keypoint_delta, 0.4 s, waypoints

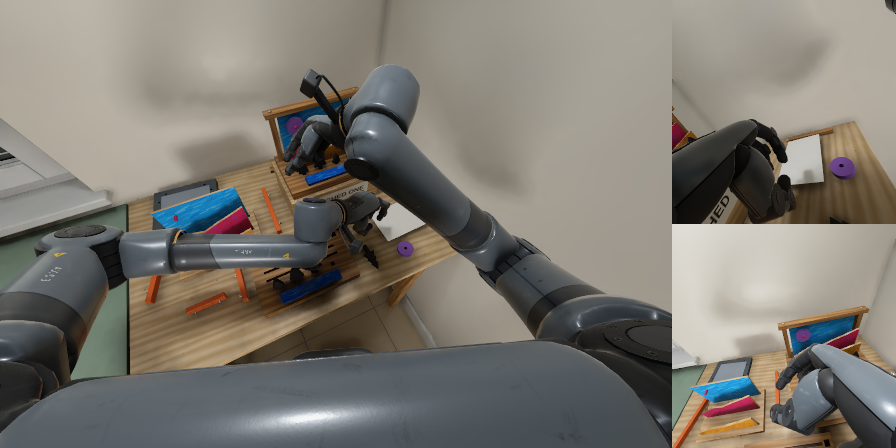R -84 333 351, -66 72 -22, -7 23 97, 9, tips 17 28 123, 25 64 125, 6 44 75, -13 40 66. L 98 533 343, 34 93 9, -59 29 -75, 6, tips 17 -31 107, 25 -63 108, 6 -44 75, -13 -40 67. Base. Head -4 57. Camera 639, 0 84 54, 100 0 0

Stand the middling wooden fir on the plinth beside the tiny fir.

R500500500499501504500499496t501499500i500500500m500500500r500500500 L529546497447509487448520476t500500500i500500500m500500500r500500500
